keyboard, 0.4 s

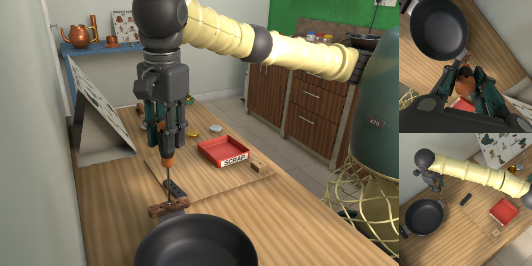R -64 278 510, -1 100 2, -80 -1 61, 31. Base. Camera 531, 0 46 89, 100 0 0

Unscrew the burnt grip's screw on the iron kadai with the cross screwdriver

> a2 f1 e41 j1 x31
